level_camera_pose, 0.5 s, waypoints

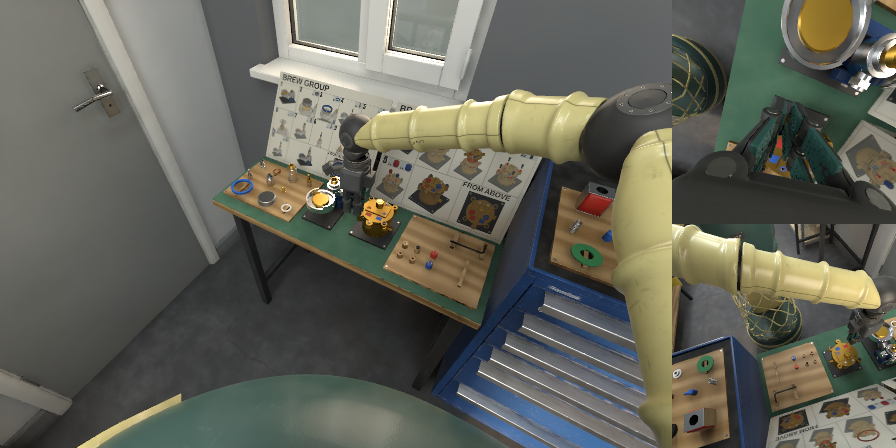R 49 632 639, 0 100 -1, 42 1 91, 8. Camera 1473, 0 74 67, 100 0 0
R512658410500600499542501591008

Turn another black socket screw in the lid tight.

R513658411500600499563500578000
